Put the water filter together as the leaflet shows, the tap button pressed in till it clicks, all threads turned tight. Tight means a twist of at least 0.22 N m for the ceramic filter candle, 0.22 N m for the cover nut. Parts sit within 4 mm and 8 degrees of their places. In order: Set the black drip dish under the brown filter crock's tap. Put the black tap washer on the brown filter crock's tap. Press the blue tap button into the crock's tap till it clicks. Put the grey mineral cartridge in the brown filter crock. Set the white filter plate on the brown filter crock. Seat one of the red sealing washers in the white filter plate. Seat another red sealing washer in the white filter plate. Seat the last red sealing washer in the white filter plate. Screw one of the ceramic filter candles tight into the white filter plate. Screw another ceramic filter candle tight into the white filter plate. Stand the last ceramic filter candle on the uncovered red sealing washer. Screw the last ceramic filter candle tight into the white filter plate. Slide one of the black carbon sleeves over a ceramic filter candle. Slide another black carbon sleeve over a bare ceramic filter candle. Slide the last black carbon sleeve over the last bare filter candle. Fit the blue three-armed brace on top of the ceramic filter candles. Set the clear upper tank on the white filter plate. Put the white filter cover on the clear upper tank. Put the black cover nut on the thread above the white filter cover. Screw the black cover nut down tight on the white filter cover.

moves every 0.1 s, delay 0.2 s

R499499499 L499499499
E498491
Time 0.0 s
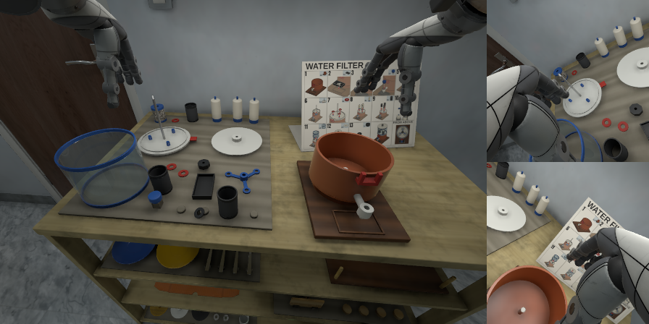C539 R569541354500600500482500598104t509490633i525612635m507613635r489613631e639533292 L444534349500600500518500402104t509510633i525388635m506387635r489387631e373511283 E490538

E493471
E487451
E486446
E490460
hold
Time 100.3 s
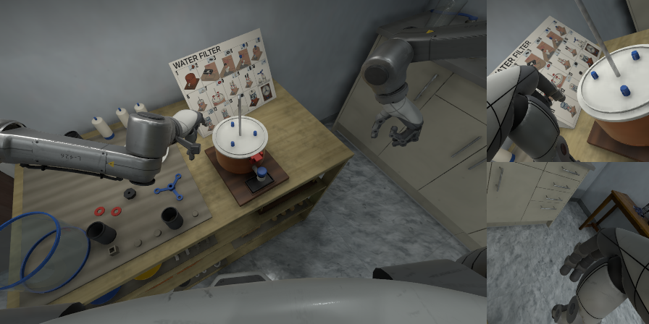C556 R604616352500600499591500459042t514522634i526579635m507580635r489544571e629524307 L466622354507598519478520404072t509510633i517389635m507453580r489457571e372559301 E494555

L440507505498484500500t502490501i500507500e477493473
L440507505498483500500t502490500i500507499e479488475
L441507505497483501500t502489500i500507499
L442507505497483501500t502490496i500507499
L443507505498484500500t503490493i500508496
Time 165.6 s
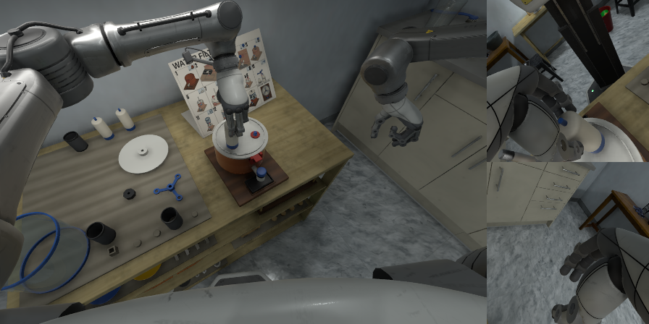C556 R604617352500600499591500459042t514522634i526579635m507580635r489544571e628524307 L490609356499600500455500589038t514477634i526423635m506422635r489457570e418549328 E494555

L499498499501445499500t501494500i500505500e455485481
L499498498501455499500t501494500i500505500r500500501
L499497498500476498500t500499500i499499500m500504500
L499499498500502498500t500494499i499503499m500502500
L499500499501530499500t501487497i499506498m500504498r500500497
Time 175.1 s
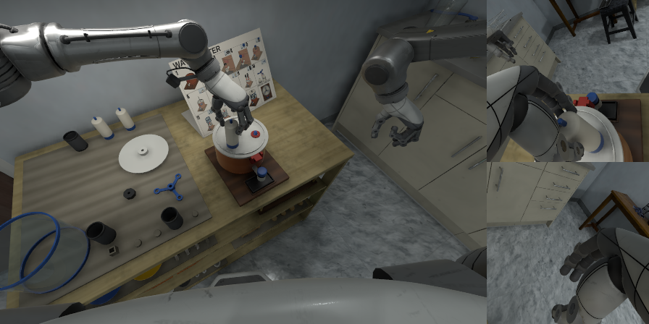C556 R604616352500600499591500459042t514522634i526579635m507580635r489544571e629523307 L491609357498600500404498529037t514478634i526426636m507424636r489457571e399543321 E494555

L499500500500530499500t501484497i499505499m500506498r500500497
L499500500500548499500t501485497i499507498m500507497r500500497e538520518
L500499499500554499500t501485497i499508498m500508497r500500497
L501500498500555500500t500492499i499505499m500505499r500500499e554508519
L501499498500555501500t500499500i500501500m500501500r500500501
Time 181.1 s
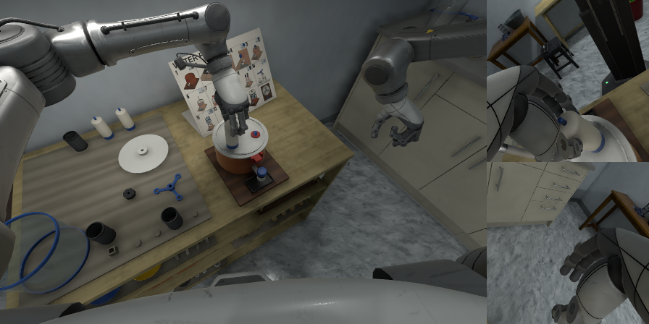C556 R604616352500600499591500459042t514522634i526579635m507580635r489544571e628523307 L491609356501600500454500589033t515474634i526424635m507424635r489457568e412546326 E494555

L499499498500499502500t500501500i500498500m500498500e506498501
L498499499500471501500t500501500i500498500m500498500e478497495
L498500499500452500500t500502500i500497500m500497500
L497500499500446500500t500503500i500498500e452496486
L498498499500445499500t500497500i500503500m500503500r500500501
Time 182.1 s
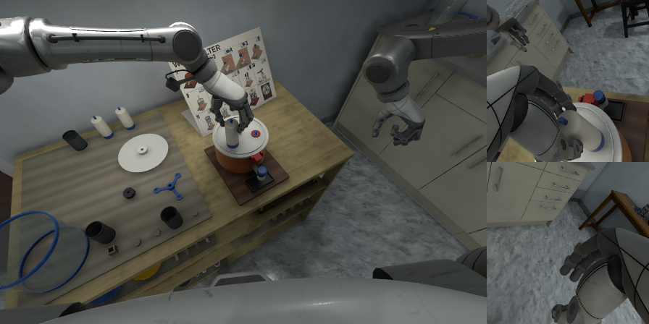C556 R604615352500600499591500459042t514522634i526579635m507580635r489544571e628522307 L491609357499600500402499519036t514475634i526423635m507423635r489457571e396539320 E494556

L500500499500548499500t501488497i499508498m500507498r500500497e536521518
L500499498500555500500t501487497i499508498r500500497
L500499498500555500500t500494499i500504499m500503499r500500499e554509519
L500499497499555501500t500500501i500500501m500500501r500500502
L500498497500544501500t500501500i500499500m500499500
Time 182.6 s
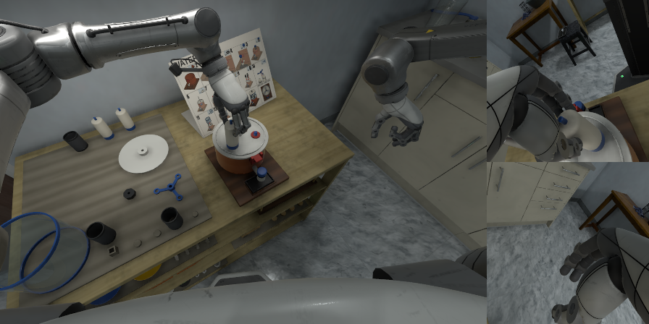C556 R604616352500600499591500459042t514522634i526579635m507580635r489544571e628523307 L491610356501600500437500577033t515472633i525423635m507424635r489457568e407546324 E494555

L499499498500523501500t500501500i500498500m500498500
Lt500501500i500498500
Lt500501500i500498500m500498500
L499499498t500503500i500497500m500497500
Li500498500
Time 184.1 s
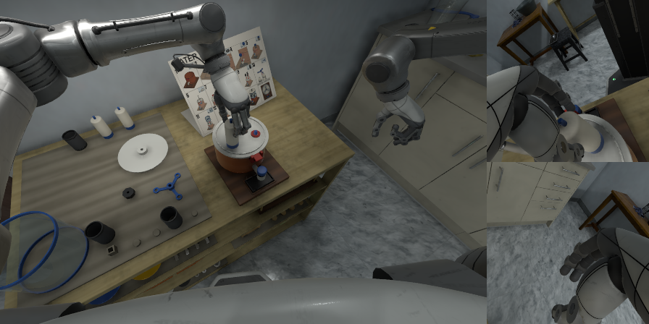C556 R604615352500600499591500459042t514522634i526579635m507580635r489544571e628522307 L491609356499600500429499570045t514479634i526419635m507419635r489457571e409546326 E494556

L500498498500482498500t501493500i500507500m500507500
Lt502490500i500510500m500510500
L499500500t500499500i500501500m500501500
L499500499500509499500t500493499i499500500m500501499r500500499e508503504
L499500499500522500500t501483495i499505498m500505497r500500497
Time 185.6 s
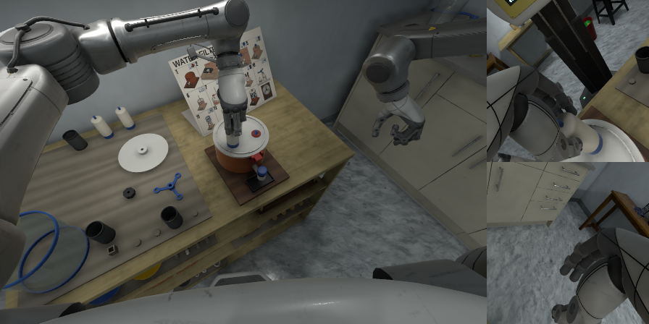C556 R604615352500600499591500459042t514522634i526579635m507580635r489544571e628522307 L490608356500600499480501598031t515472633i526427635m506424635r489456563e422547329 E494556

Lt501476493
L500499498500500500500t501476493r500498499
Lt501476493
Lt500476493
L500499498t500476493
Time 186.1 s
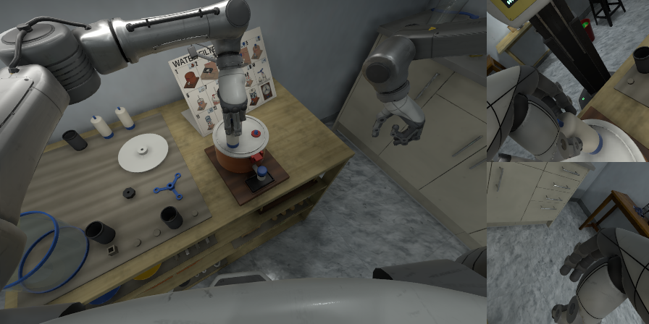C556 R604615352500600499591500459042t514522634i526579635m507580635r489544571e628522307 L490608356500600499480501598031t515472633i525427635m505424635r489454560e422547329 E494556

Lt500485496i499506498m501509497
Lt500497500i500501500m500502500
Lt500501500i500499500m500499500
hold
Li500499500m500499500
Lt500500499i500499500m500499500
Lt500503500i500496500m500496500
Lt499503500i499496500
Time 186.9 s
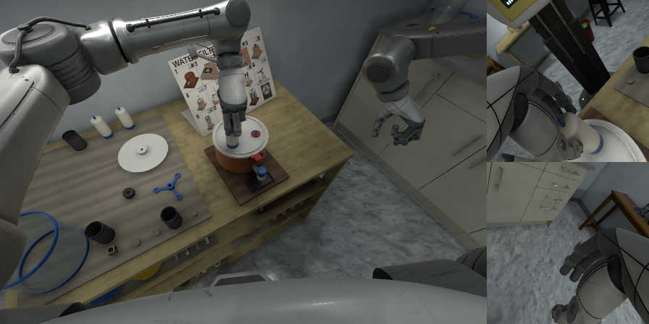C556 R604615352500600499591500459042t514522634i526579635m507580635r489544571e628522307 L490608356500600499481501598035t514475634i526425635m505422635r489453560e422548329 E494555

Li500498500m500498500
Lt500502500i500499500m501500500r500502504
Lt500502500i500499500r500501505
Lm502500500r500501506
Li500499500r500501506
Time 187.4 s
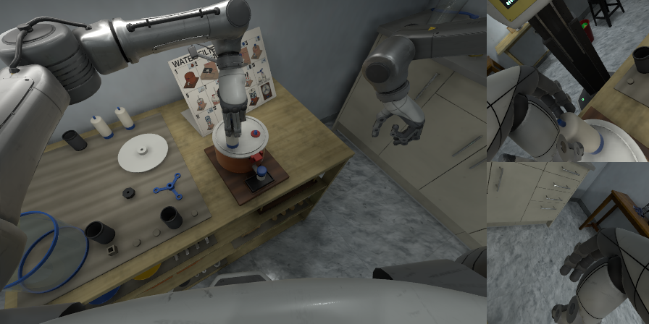C556 R604615352500600499591500459042t514522634i526579635m507580635r489544571e628522307 L490608356500600499481501598042t514478634i525421635m505419635r489454562e422548329 E494556

Lr500501505
Li501499500r500502504
Lr500501502
hold
L499498499m500499500
L501494498500501500500
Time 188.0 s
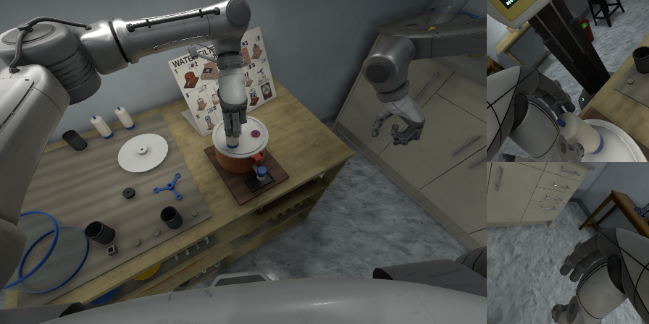C556 R604615352500600499591500459042t514522634i526579635m507580635r489544571e628522307 L490608356500600499481501598044t514479634i526419635m507419635r489457571e422548329 E494555

L501488498501502500500
L499479499501501500500
L492474501500497500500t499504500i500496500m500497500
L480475504500491500500t499505500m500496500
L468482507500484500500e472487493
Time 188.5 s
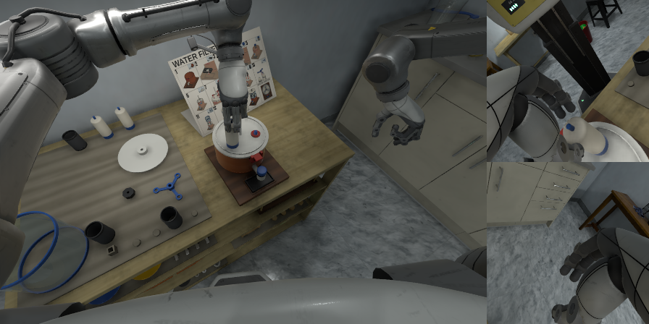C556 R604615352500600499591500459042t514522634i526579635m507580635r489544571e628522307 L490602356500600500482500598045t514479634i526419635m507418635r489457571e422545329 E494555

L455493512500478500500
L447503514500474500500
L443510516500472500500
L442514516500471500500e458506481
L442515516500471500500e461505479
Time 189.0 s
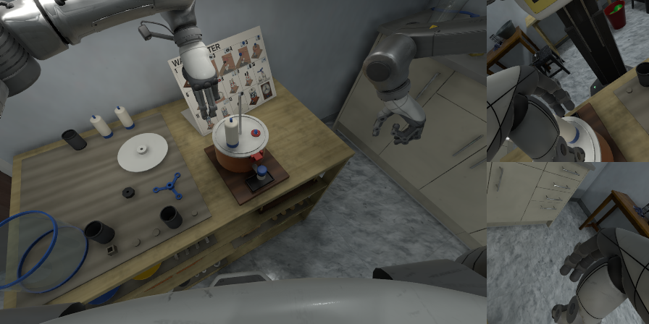C556 R604614352500600499591500459042t514522634i526579635m507580635r489544571e628522307 L469597363500600500447500585053t513484634i526415635m507414635r489457571e403540323 E494556

L442516515500472500500e465506478
L442516515500472500500e469507479
L442516515501471500500e471507479
Re498503503 L442516515501471500500e475507479
L442515516501471500500e478507481
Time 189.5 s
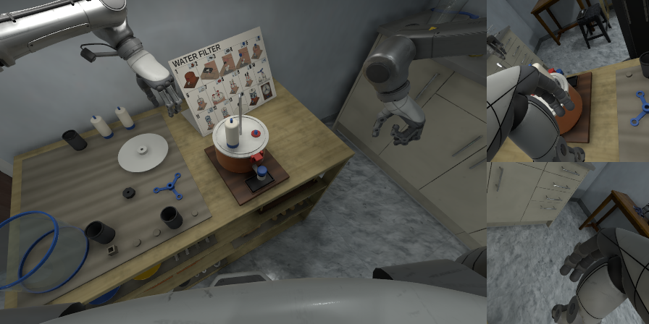C556 R604615352500600499591500459042t514522634i526579635m507580635r489544571e629522307 L437606372500600499410500544053t513484634i526415635m507414635r489457571e382543310 E494555

L443515516501472501500e483506484
L443516515500472501500e486507486
L443516516501471500500e490508489
L443515517501471500500e492508490
L444516516501472501500e496508495
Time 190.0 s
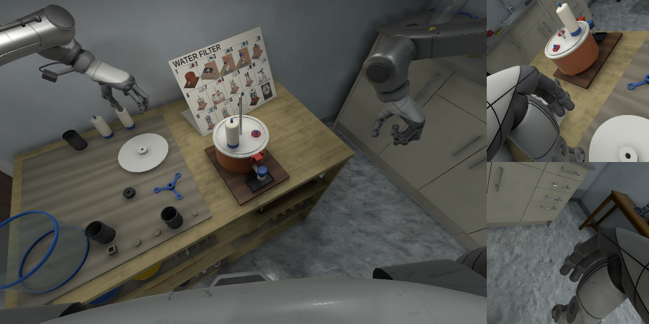C556 R604615352500600499591500459042t514522634i526579635m507580635r489544571e629523307 L405615381500600499401500490053t513484634i526415635m507414635r489457571e370546299 E494556

L443516516501471501500
L444516516501471501500
L447516515501473501500
L455516513501477501500
L466514510501482501500
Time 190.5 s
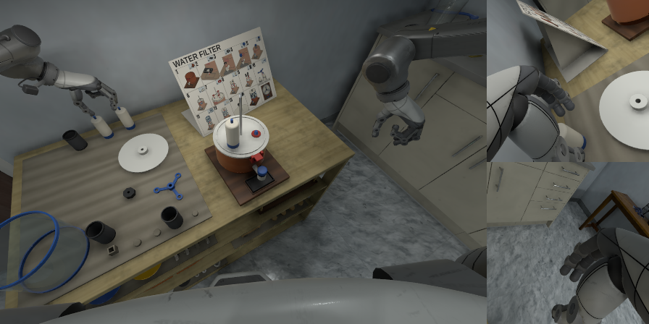C556 R604615352500600499591500459042t514522634i526579635m507580635r489544571e629523307 L374625391501600499420500440053t513484634i526415635m507414635r489457571e367551295 E494555

L480512506501489501500
L491507503501494501500
L499503500
L501500499500500501500
hold
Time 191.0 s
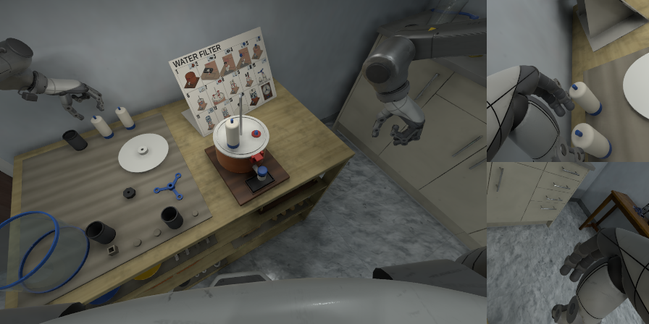C556 R604615352500600499591499459042t514522634i526579635m507580635r489544571e629523307 L360631395501600499438500422053t513484634i526415635m507414635r489457571e370557298 E494555

hold
L501501499
L501504499e507503506
L501510498501499501500e506504506
L501514498e507508506
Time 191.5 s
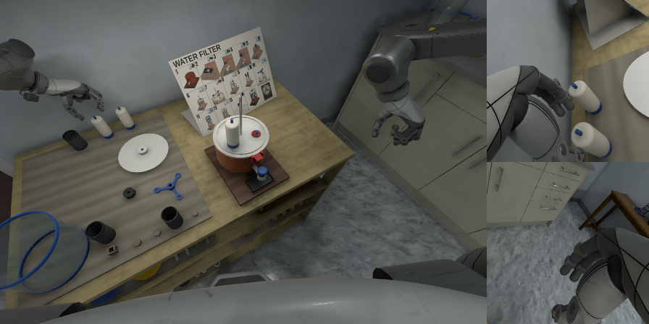C556 R604615352500600499591499459042t514522634i526579635m507580635r489544571e629522307 L360632395500600499437499422053t513484634i526415635m507414635r489457571e370557299 E494555

L501516498e510514507
L501517498500499500500t500497500i500501500m500502500e510516508
L500512499501499500500t501494500i500505500m500505500e510510508
L501506499m500505500e508507506
L501501498t501496500i500504500m500505500
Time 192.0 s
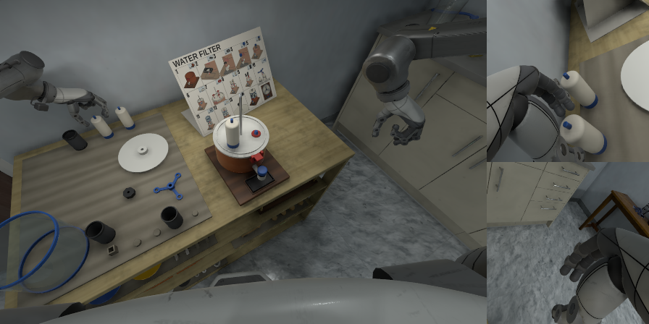C556 R604615352500600499591499459042t514522634i526579635m507580635r489544571e629523307 L360641395500600500439500421051t513483634i526416635m507415635r489457571e372561300 E494556

L501499497t500497500i500504500m500505500
L501499497t500497500i500504500m500505500
Lt500497500i500504500m500505500
Lt500497500i500504500m500505500
Lt500501500i500504500m500505500
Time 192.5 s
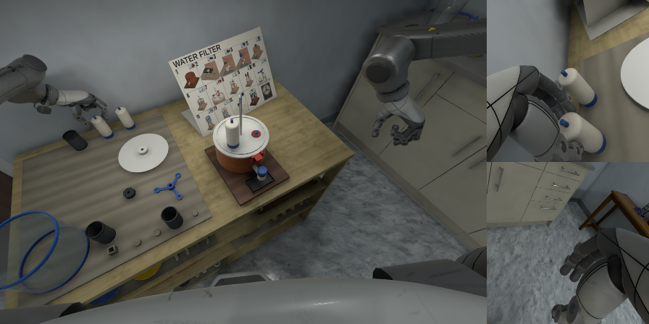C556 R604615352500600499591499459042t514522634i526579635m507580635r489544571e629523307 L360642395499600500439500421037t514477634i526423635m507424635r489457571e373563301 E494556

Li500504500m500500499
L501498498t500494499i499501500m500502499
L501495498t502481497i499504499m500506498r500500498
L501489498t503473493i498508497m500511496r500500497
L501481498t501481496i499508498m500510497r500500497
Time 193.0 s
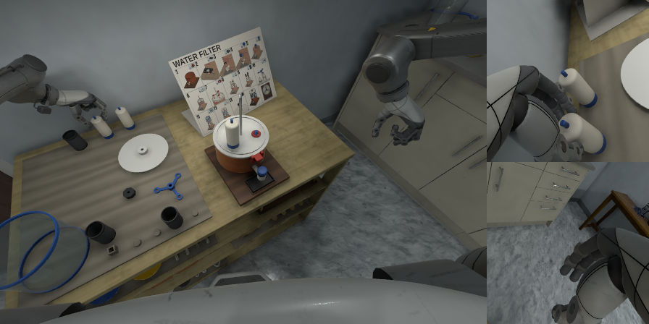C556 R604615352500600499591499459042t514522634i526579635m507580635r489544571e629523307 L360642395500600500439500421034t514477634i526426635m507426635r489457571e373563301 E494556

L501476498t501481495i499511497m499512496r500500497
L501478498t501480495i499512498m499513496r500500497
L501485498t502477493i498513497m499514495r500500497
Lt502474492i498514496m500515494r500499497
L501497499t502473491r500499497
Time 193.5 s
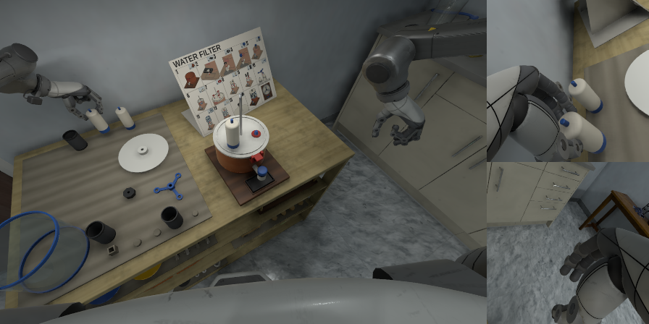C556 R604615352500600499591500459042t514522634i526579635m507580635r489544571e629523307 L360633395499600501439500421032t515474634i526426635m506427635r489457566e369557298 E494556

Lt502472491r500499497
Lt502472492
Lt502472492r500499498
Lt502472492
L502498497t502472492r500498499
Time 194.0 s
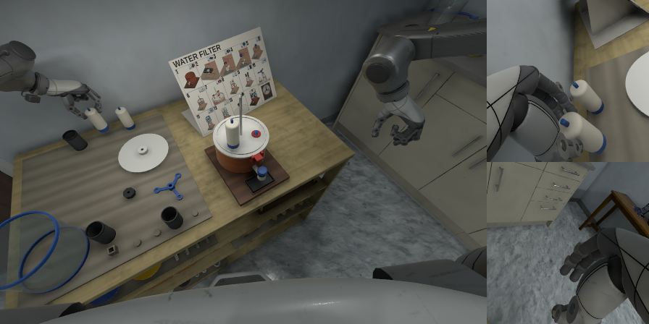C556 R604615352500600499591499459042t514522634i526579635m507580635r489544571e629523307 L360632395500600500439500421031t514474634i526426635m507427635r489455562e369556297 E494555

Lt502472492
Lt502472492
Lt502472491
Lt502472491
Lt502472491
L502495498t502472492
L503488498t502472492
L506477497500499500500t502472492e496485497
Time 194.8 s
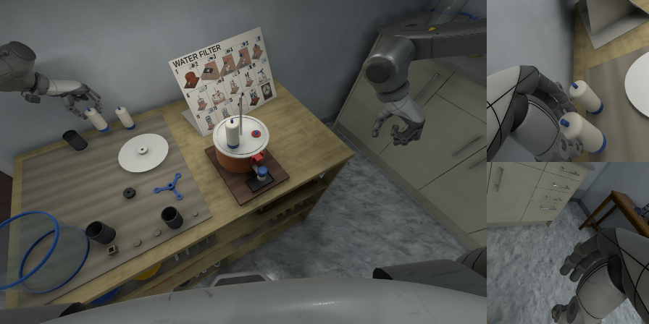C556 R604615352500600499591499459042t514522634i526579635m507580635r489544571e629523307 L360632395500600500439500421031t514474634i526426635m507427635r489453560e368556297 E494555

L510465496500498500500t502472491e492474492
L518457495500496500500t502472491
L529455494500494500500t502472491
L539459492500492500500t502472492
L548467490500491500500t502472492
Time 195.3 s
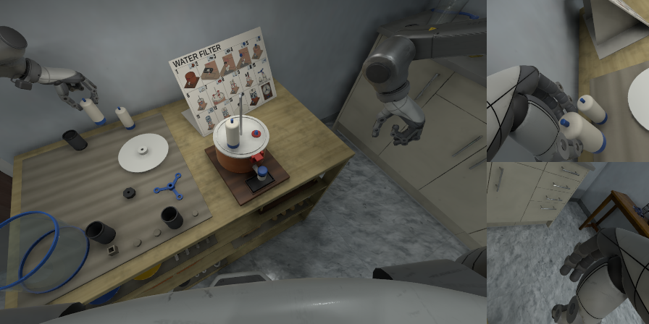C556 R604615352500600499591499459042t514522634i526579635m507580635r489544571e629523307 L365618394499600500441500419031t514474634i526426635m507427635r489453560e364545291 E494556

L554472489500490499500t502472491e499470492
L556474488500489499500t502472491e503470496
L556475488500488499500t502472491e505476500
L556475488500488499500t502472492
L556475488499489499500t502472492
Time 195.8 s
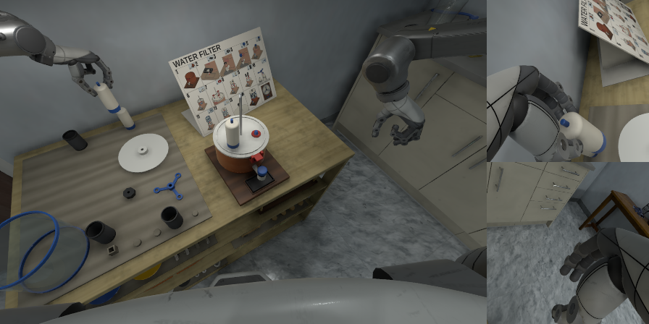C556 R604615352500600499591499459042t514522634i526579635m507580635r489544571e629523307 L391601389499600500457500410031t514474634i526426635m507427635r489453560e360526284 E494555

L556475489499489499500t502472491
L556475489500488499500t502472491
L556475489500488499500t502472491e518489520
L557475488500489500500t502472492e523487524
L556475488500489500500t502472492e527486526
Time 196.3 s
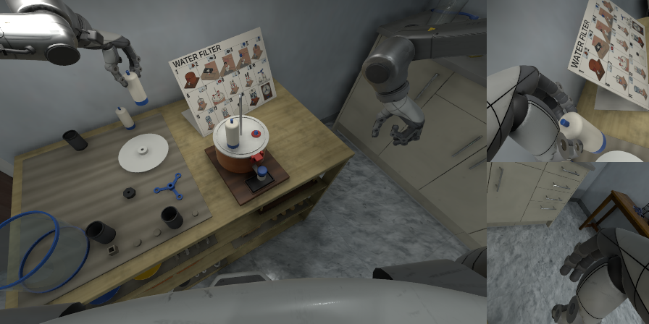C556 R604615352500600499591499459042t514522634i526579635m507580635r489544571e629523307 L421588384499600500478500402031t514474634i526426635m507427635r489453560e364520287 E494556

L556475489500489500500t502472491e531485528
L555475489499489500500t502472491e536483529
L555475488499489500500t502472491e540482528
L555475488500489500500t502472492e544481526
L556476488500489500500t502472492e549480525
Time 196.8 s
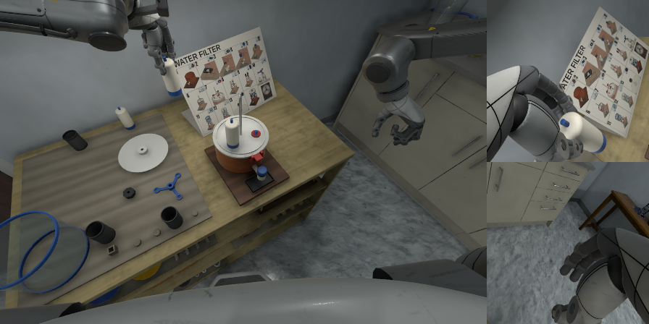C556 R604615352500600499591499459042t514522634i526579635m507580635r489544571e629523307 L452574378499600499500499400031t514474634i526427635m507427635r489453560e379511300 E494555

L555477488500489500500t502472492e552480522
L556481488500488500500t502472491e556482520
L557486488500488500500t502472491e560486519
L555495489500489500500t502472491e560492517
L551507489500490500500t501472492i498513497e557500515
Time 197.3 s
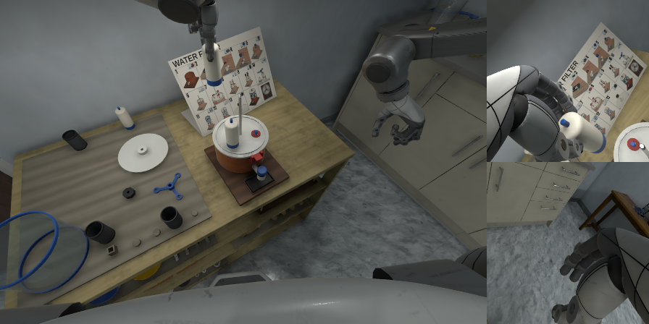C556 R604615352500600499591500459042t514522634i526579635m507580635r489544571e628523307 L483562372500600499522499402031t514474634i526427635m507427635r489453560e406499313 E494556

L540521491500492500500t501472492e547509514
L526535493500495500500t501472491e533519514
L513547496501497499500t501472491e521527515
L504556498t501472491e512533515
L499556498t501472491e507534514
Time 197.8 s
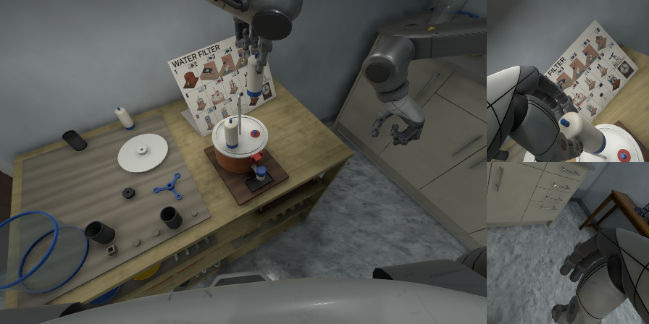C556 R604615352500600499591500459042t514522634i526579635m507580635r489544571e628523307 L507570368499600499538499408031t514474634i526426635m507427635r489453560e432501321 E494555

L498551498t501472491e506533512
L499540498t501472491
L499526498t501472491
L499512498t501473491
L499503498t501473491
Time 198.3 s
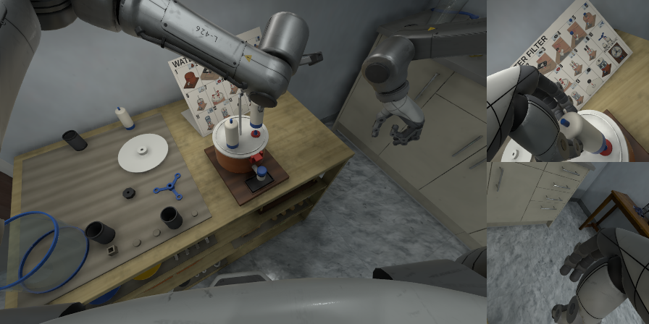C556 R604615352500600499591500459042t514522634i526579635m507580635r489544571e628523307 L509599368500600499539499408031t515474634i526426635m507427635r489453560e436517327 E494555

Lt501473491
Lt501473492
Lt501473492
Lt501473492
L498499499t501472492
L497499499t501472492
L497499499t501472492
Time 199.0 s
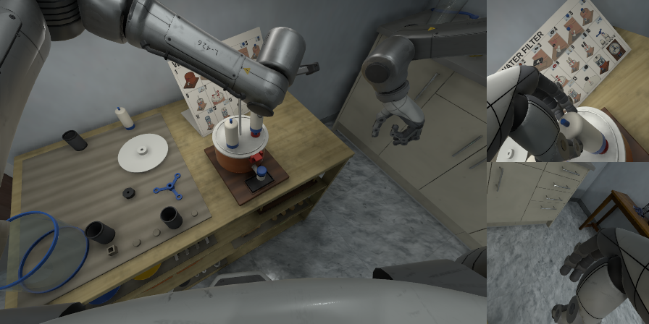C556 R604615352500600499591500459042t514522634i526579635m507580635r489544571e628523307 L509602368500600500539499408031t515474634i526426635m507427635r489453560e436519328 E494555

Lt501472491
Lt501472491
Lt501472491
Lt501472492
L500500498t501472492
L500501497t501472492
L500501497t501472491
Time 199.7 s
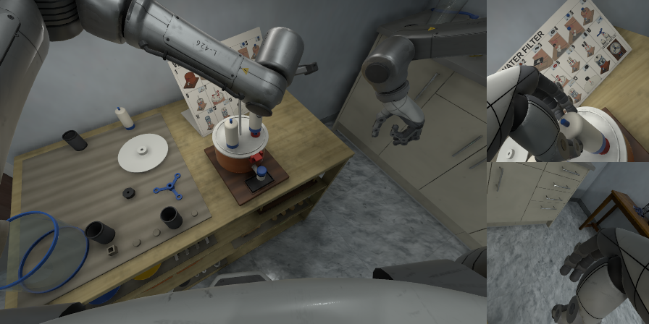C556 R604615352500600499591500459042t514522634i526579635m507580635r489544571e628523307 L509602368500600500539499408031t514474634i526426635m507427635r489453560e436519328 E494555

L500501497501499499500t501472491
L499502498t501472491
L499503499t501472492
L499504499t501472492
L499505498t501472492
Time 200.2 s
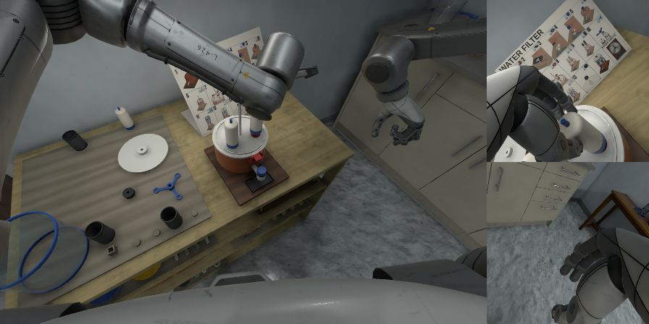C556 R604615352500600499591500459042t514522634i526579635m507580635r489544571e628523307 L509604367501600500540500408031t515474634i526426635m507427635r489453560e436521328 E494555

L499504498t501472491
L499503499t501472491
Lt501472491
Lt501472491
Lt501473492
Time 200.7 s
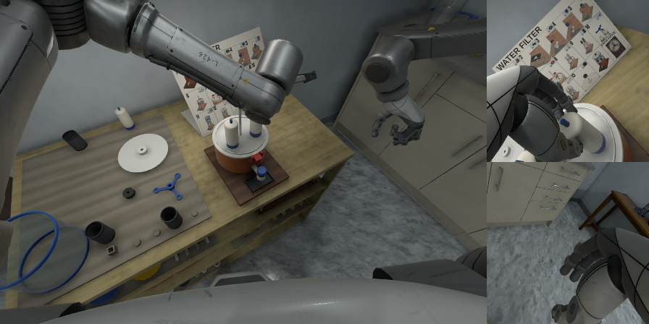C556 R604615352500600499591500459042t514522634i526579635m507580635r489544571e628523307 L509607367501600500540500408031t514474634i526426635m507427635r489453560e436523329 E494555

Lt501473492
L499500499500503500500t501474492m499514495
L499500499500521500500t500477494i498511497m499512496e484497498
L499500499500542500500t500479494i498510497
L499500499500552500500t500480494m500511496
L499501499500554499500t500484496i499508498m500509497e457503493
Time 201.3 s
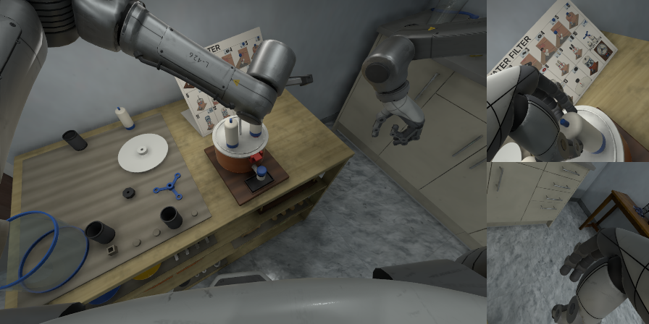C556 R604615352500600499591500459042t514522634i526579635m507580635r489544571e628522307 L509606367500600500519500402031t514474634i526426635m506427635r489453560e433521328 E494555

L499501499499555499500t500494499i500503499m500503499
L499501498499553499500t500500501i500500501m500499500e480489492
L499500498500536498500t500501500i500499500
L499500499500513498500m500499500
L498500498500483499500t500500499i500499499m500499500
